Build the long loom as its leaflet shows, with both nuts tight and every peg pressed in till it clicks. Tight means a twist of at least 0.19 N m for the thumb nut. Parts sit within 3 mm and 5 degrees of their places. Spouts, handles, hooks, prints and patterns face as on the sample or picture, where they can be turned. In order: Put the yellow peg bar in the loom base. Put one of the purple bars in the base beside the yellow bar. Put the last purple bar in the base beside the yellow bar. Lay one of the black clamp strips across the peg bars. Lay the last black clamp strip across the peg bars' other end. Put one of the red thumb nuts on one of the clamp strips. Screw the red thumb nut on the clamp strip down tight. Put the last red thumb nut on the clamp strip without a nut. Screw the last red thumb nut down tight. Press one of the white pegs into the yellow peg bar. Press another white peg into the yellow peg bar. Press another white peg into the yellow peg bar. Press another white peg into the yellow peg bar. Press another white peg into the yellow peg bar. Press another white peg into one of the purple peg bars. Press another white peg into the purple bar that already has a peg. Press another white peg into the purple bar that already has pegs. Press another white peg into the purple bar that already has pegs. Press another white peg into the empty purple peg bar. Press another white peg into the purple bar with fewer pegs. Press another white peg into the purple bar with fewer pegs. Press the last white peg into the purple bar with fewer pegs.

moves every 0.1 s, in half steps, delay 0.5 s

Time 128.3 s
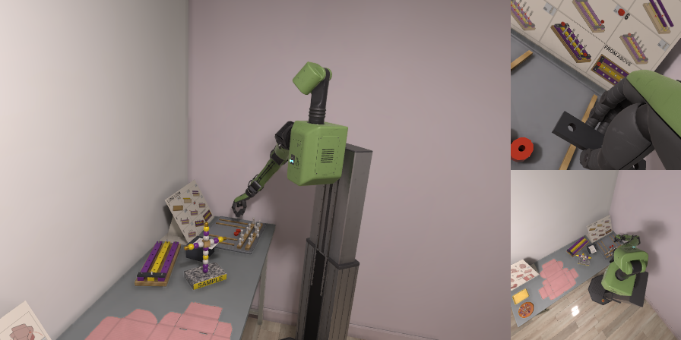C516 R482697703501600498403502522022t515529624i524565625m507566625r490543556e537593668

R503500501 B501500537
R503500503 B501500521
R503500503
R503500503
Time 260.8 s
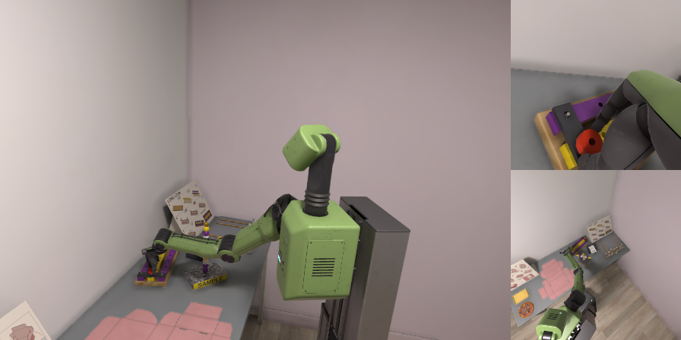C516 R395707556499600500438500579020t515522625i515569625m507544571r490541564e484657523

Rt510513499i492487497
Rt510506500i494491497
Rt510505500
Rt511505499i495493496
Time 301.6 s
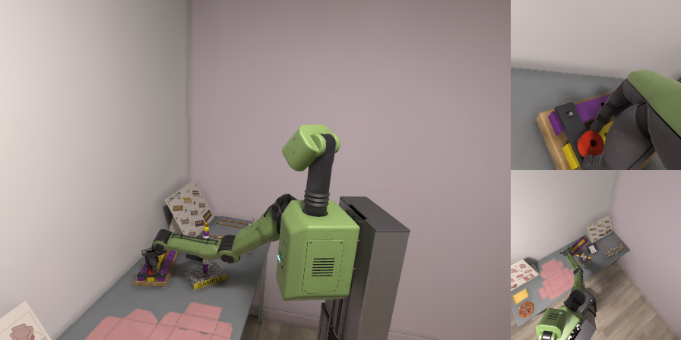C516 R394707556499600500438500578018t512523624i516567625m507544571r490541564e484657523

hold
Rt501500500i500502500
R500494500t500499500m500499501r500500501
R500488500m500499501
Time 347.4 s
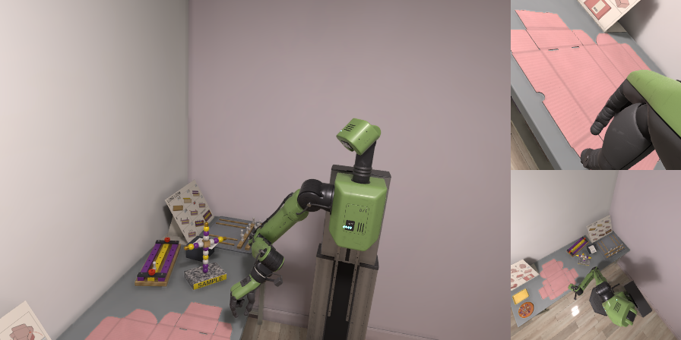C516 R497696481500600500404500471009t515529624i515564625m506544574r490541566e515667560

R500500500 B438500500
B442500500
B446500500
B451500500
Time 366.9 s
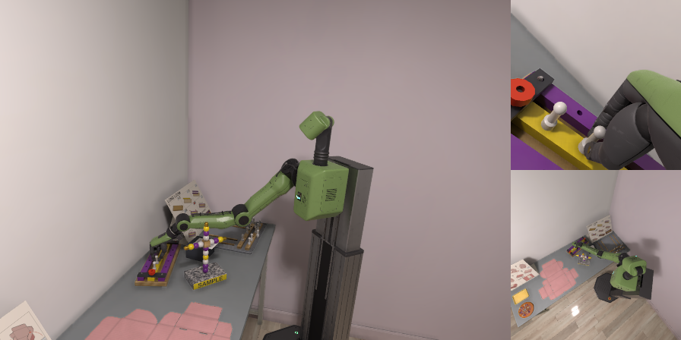C516 R393709580492600499401491488000t514537624i516556626m506545563r490543556e490659608

R499502503t500502499i500497499
R501498502t500499500i500501500
R503498501t499498500i499502500
Rt500497500i500503500
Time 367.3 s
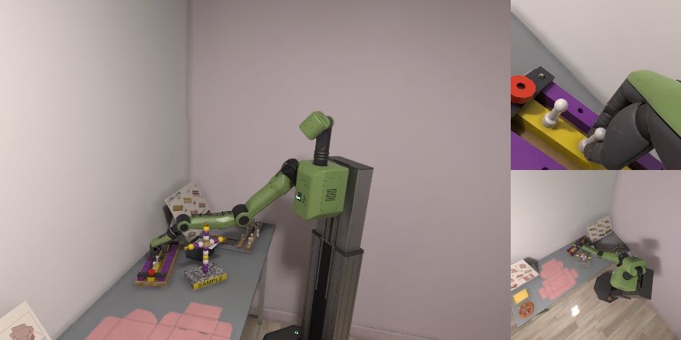C516 R394709580491600499401491488000t514537624i516556626m506545563r490543556e490659608

R500498500500500500500t500496500i500504500
Ri499507499m500498503r500498504
Rt501497501m500499504r500499505
Ri499503500m500499508r500499505
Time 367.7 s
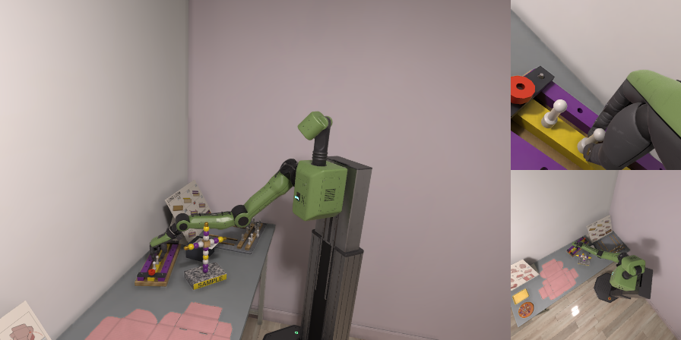C516 R394709580493600500401493488001t514535624i516557626m506545563r490543556e491660608

R500492500t501498500m500500504r500499505
R500480500500502500500r500499504
R500470500m500500502r500499504
R500462500500502500500
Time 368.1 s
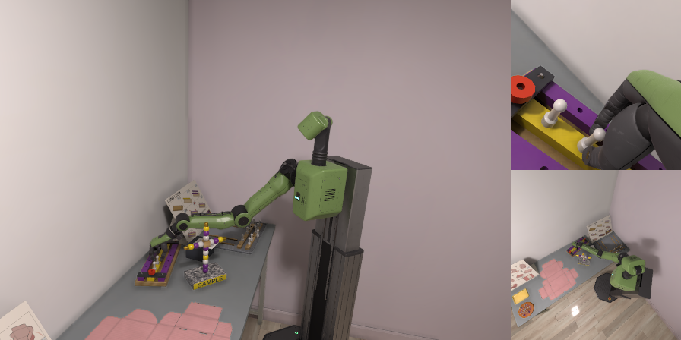C516 R394709580493600500401493488007t514532624i516563625m506544564r490542558e491660608

R504462507500504500500
R510468520499508498500m500500502
R521478541500516496500m500500502
R531486565499524494500m500500502
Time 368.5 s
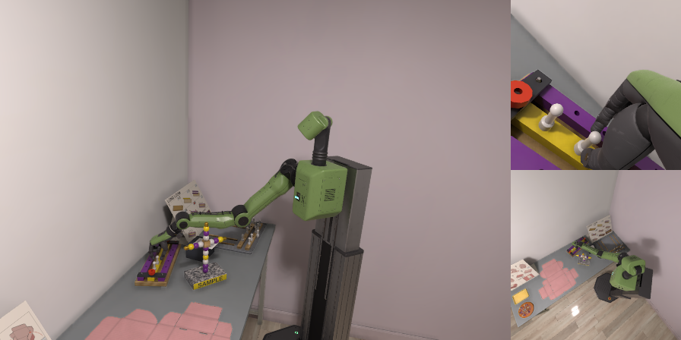C516 R394706580493600500401493489010t515530624i515565626m506544569r490541564e491660608

R542494582499530494500m500500502
R547498591499534494500
R545498588499534494500
R540498579501532494500
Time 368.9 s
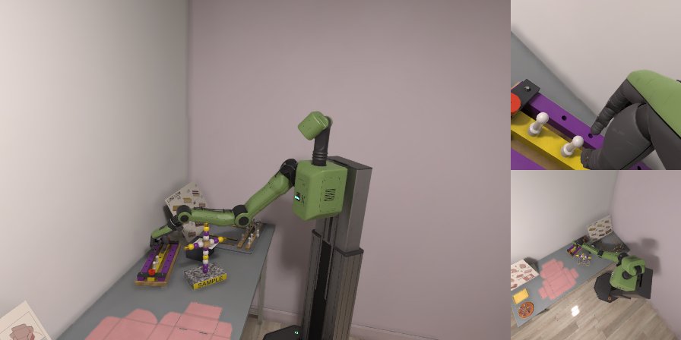C516 R395698583494600499400494494010t515529624i515565626m507543572r490541566e491660610

R532498563502526496500
R523498545502518499500
R513498525502510499500
R505500511
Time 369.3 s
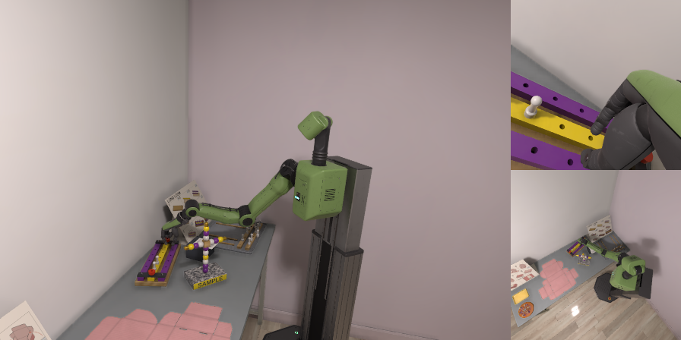C516 R405697602498600499402498518009t515529624i515564626m507543574r490541566e496665622

hold
hold
hold
B500500497
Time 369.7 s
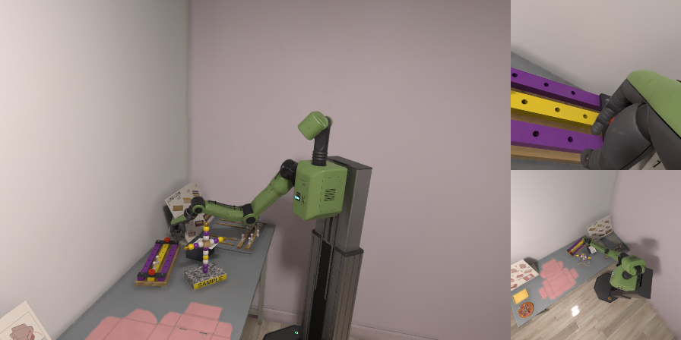C516 R411696614500600500406500534009t515529624i515564626m507543574r490541566e501667632

B499500487
B498500473
R501500502 B498500459
R502500503 B497500448
B496500439
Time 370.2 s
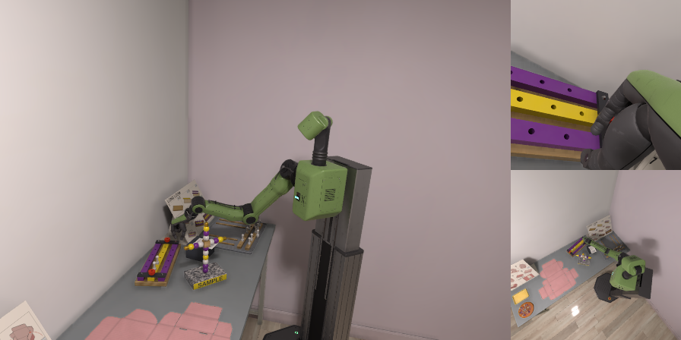C516 R411696614500600500406500535009t515529624i515564626m507543574r490541566e501667633

B496500433
R501498502 B496500428
R501500501500502500500 B496500426
B496500427
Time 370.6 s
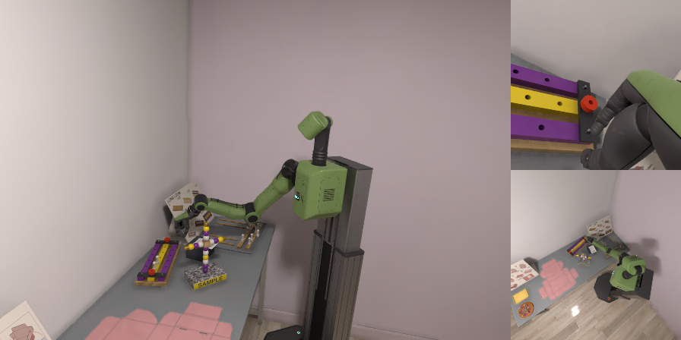C516 R414696627500600500409500541009t515529624i515564626m507543574r490541566e505667640

R500500500500500500500 B496500431
B496500438
R499498497 B496500446
B497500457
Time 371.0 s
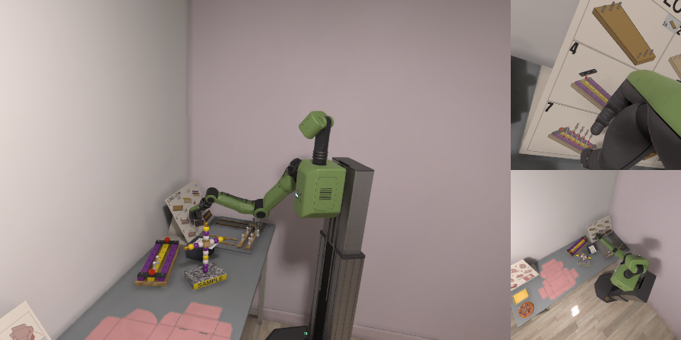C516 R428696661500600500419500559009t515529624i515564626m507543574r490541566e519667655

B498500470
R498500499 B499500484
R496500498
hold
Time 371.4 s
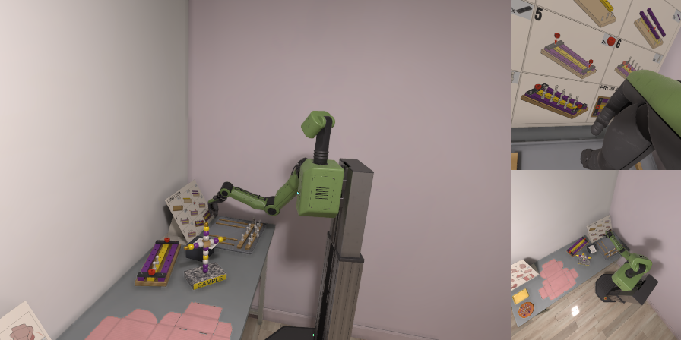C516 R449697694500600500434500575009t515529624i515564626m507543574r490541566e537667668

hold
hold
hold
R500500500500500500500 E507500
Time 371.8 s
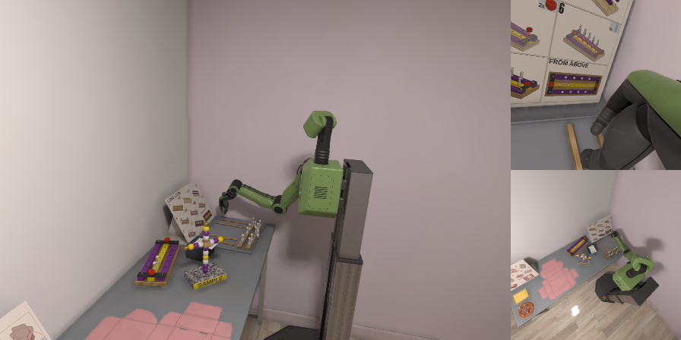C516 R461696707500600500441500581009t515529624i515564626m507543574r490541566e546667673

E529500
E561500
E593500
E612500
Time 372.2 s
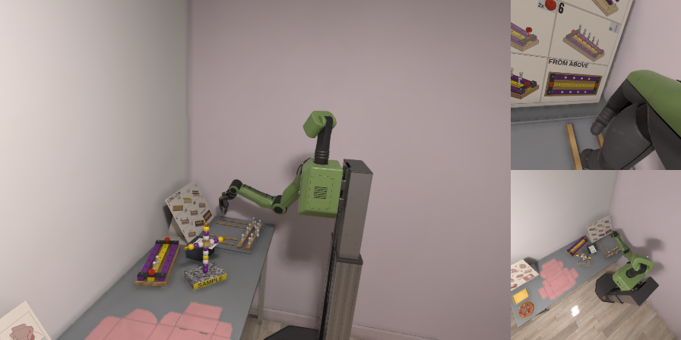C516 R461696706500600500441500581009t515529624i515564626m507543574r490541566e546667672

E613500
E594500
E560500
hold
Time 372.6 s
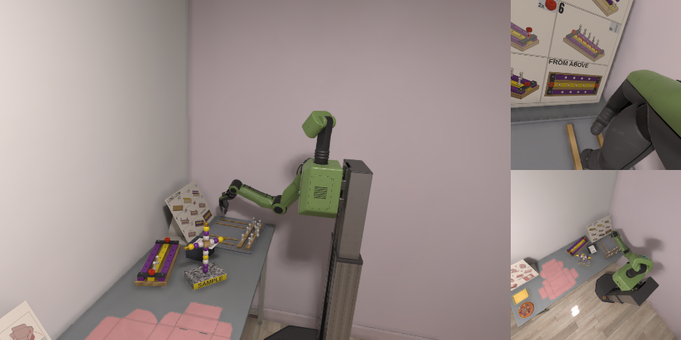C516 R461696706500600500441500581009t515529624i515564626m507543574r490541566e546667672

hold
hold
hold
hold
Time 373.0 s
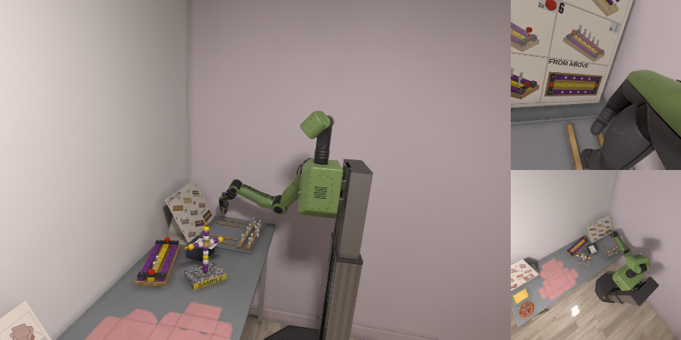C516 R461696706500600500441500581009t515529624i515564626m507543574r490541566e546667672

hold
R513500491
R531502480
R554506469503498501500
R574508459504496500500
R589512449503496501500
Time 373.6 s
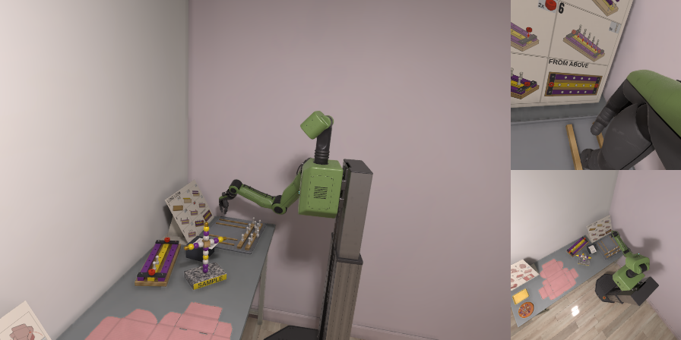C516 R461696706500600500441500581009t515529624i515564626m507543574r490541566e546667672

R597512443504496503500
R600512441503494501500
R599512442500492500500
R598514441499490498500
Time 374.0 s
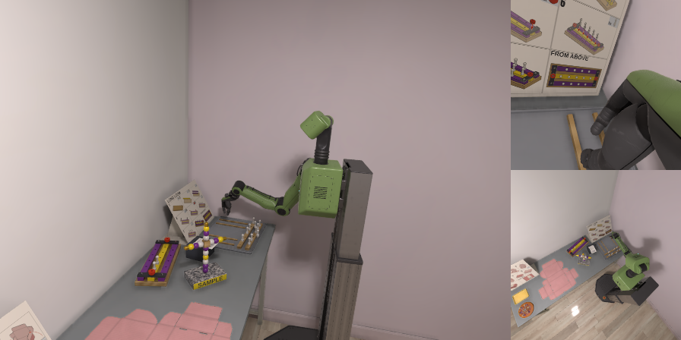C516 R467697702500600501441499581009t515529624i515564626m507543574r490541566e553670672

R595514444496490497500
R583512450496492497500
R567512460496494497500
R544516472496494497500
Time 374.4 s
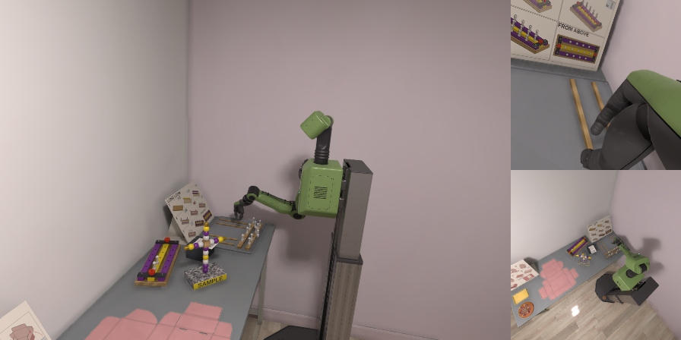C516 R488699691498600504438496578009t515529624i515564626m507543574r490541566e576674673

R525518483496494497500
R511512490
hold
hold
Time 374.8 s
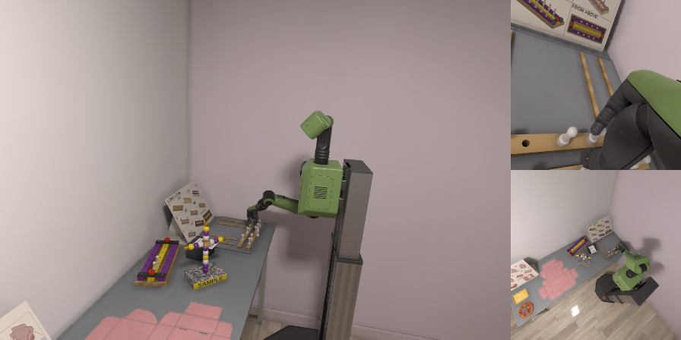C516 R508702680498600502433497574009t515529624i515564626m507543574r490541566e597671674

hold
R504510498500496500500
R505520497500492500500
R504530498500488500500
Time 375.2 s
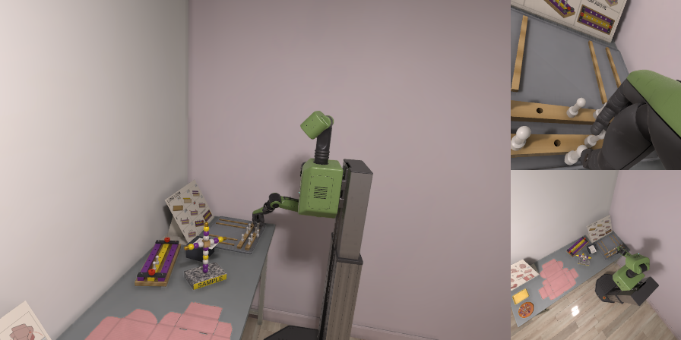C516 R515705676500600500430500571009t515529624i515564626m507543574r490541566e605669674

R502538499500488500500t500503500i500495500
R502534499500490500500t500504500
R501526497500492500500i501494500
Rt500503501i501494500
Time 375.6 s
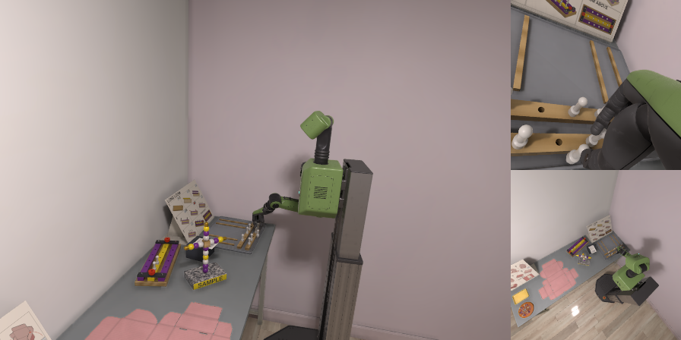C516 R515705675500600500429500570009t515529624i515564626m507543574r490541566e606669673

R500504500t500503500i501494500
Rt500504500i501494500
Rt500502499i500498499
Rt501505499i501494498
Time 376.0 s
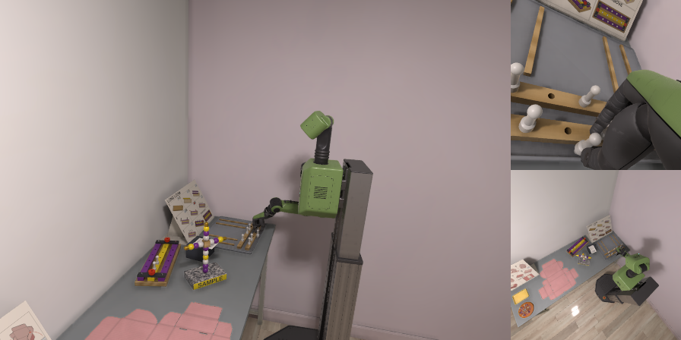C516 R516713675500600500423500564006t515531624i515561626m507543574r490541566e609668672

Rt501509497i501490496m500500497r500500497
Rt501512496i502487495
Rm500500497r500500497
Rm500500497r500500497
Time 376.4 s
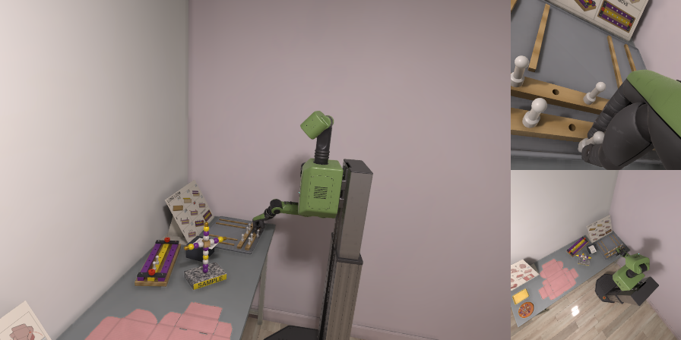C516 R516714675500600500422500563001t515534625i516556626m507543574r490541566e609669671

R500494500m500500497
R500482500500504500500t501512497m500500497r500500497
R499468498500510500500
R499456498500514500500m500500497r500501497
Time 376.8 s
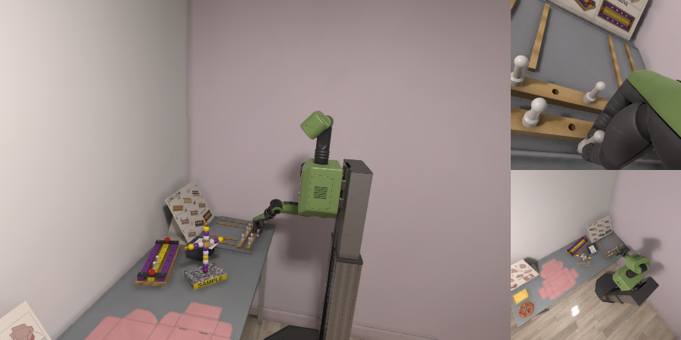C516 R516714675500600500422500563000t515535624i516555626m507543572r490541564e609669671

R497450499500516500500
R490450498500514500500
R473458495499508503500m500501497r500501498
R445470489498500505500
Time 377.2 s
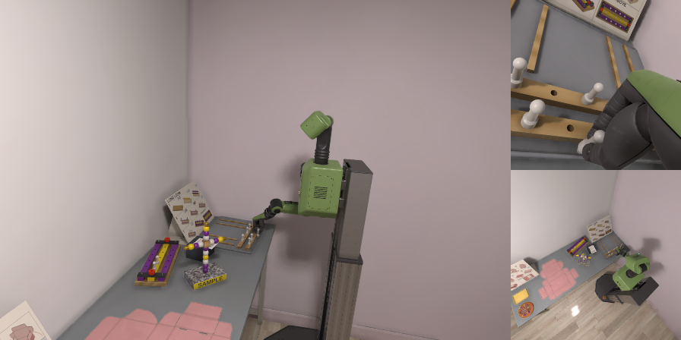C516 R516713675500600500423500564000t515535624i516554626m507543568r490541561e609668672

R420480484498492505500
R401486480497486504500
R391488478497482504500
R388488477497480504500
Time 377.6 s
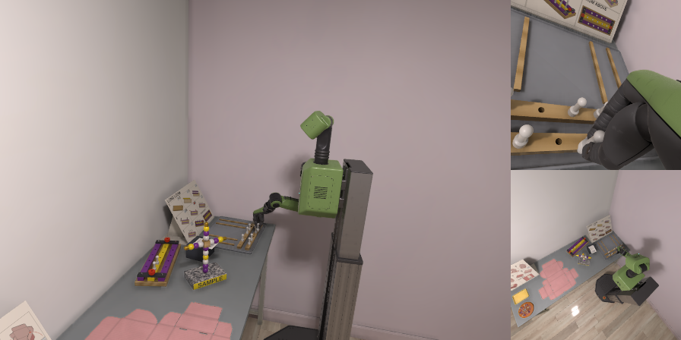C516 R515702675500600500430500572000t515535624i516555626m507543566r490542558e604669674

R389490479499478503500
R391490478500478500500
R389488479500478500500
R388488477502476499500
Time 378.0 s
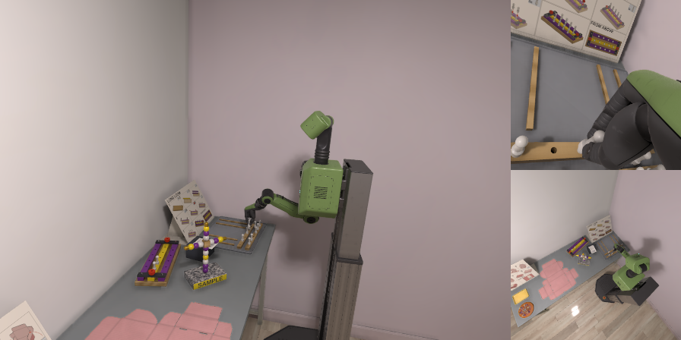C516 R499697672496600498427499569000t515535624i516555626m507544563r490543556e587678665

R388490477501476497500
R390490476503476496500
R395490478504476498500
R403490479504476500500
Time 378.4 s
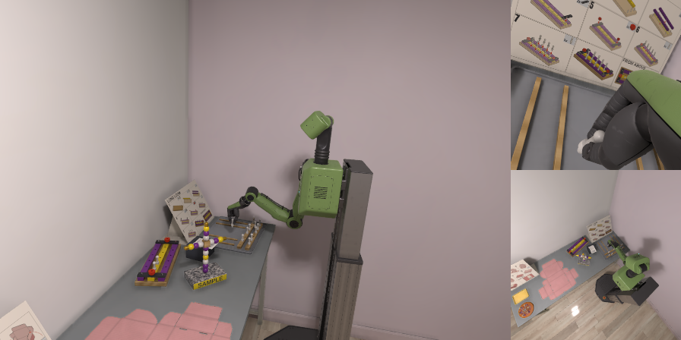C516 R474695667496600496417499556000t515535624i516555626m507544563r490543556e563680654

R420492484504480500500
R445494489503488501500
R469498495501494502500
R487500497501496502500
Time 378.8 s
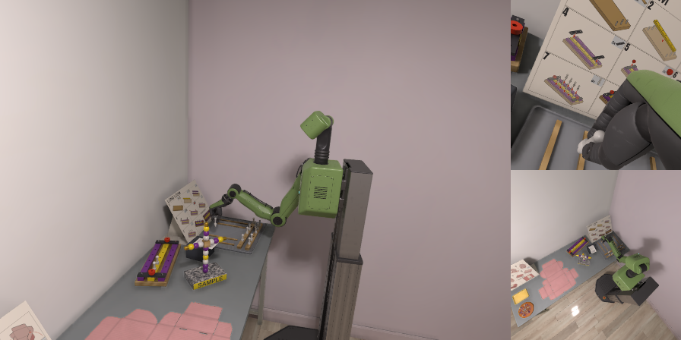C516 R450693662500600496408501540000t515535624i516555626m507544563r490543556e539674647

hold
hold
hold
hold
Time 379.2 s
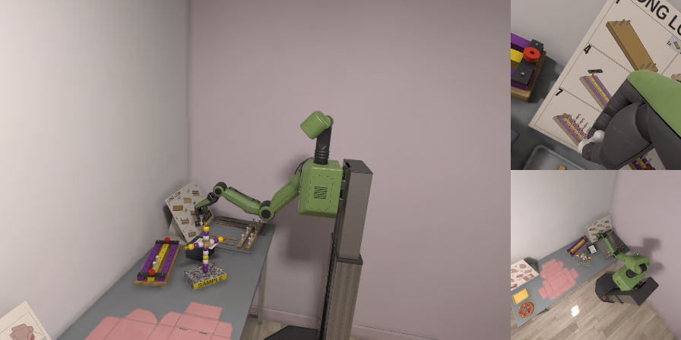C516 R432691658501600499403501526000t515535624i516555626m507544563r490543556e525665644

R501500502
hold
R501500502500500500500
hold
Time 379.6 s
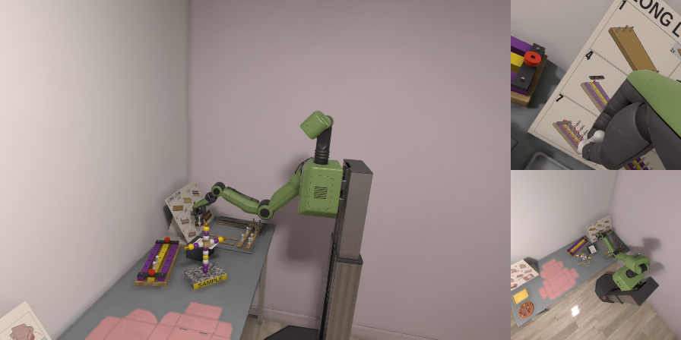C516 R431691658500600500403500524000t515535624i516555626m507544563r490543556e524664644

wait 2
B502500508
B506500523
R498502496 B510500541
B513501555
R497502497 B515501563
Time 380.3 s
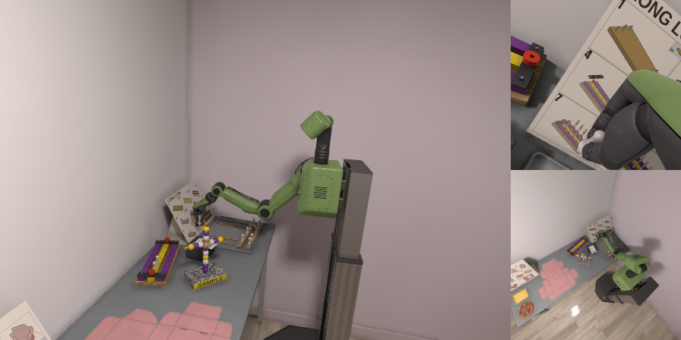C516 R431691658500600500403500524000t515535624i516555626m507544563r490543556e524664644

B516501564
R500498500 B515501560
B512501551
B509500537
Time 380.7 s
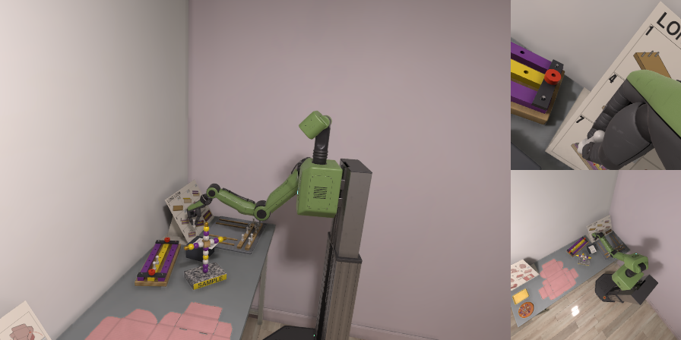C516 R422691644500600500401500516000t515535624i516555626m507544563r490543556e518664640

R502498502 B505500520
hold
R502498504
hold
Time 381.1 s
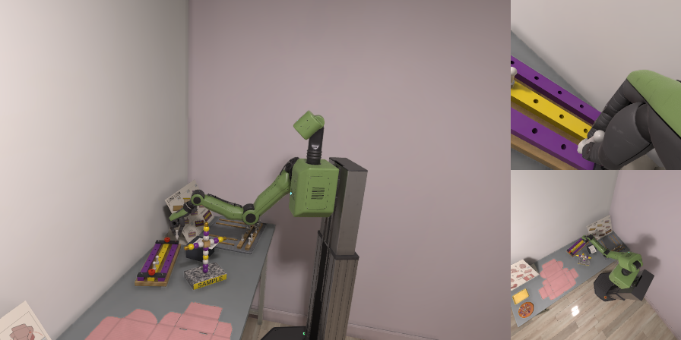C516 R407691611500600500400500497000t515535624i516555626m507544563r490543556e502664625

hold
hold
R500500500 E498500
E481500
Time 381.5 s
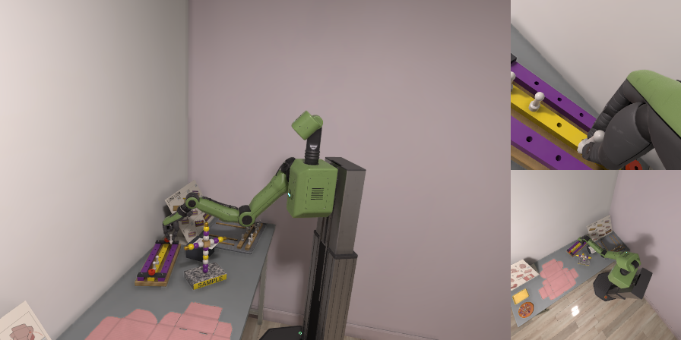C516 R404691602500600500400500491000t515535624i516555626m507544563r490543556e497664619

E454500
E428500
E418500
E430500
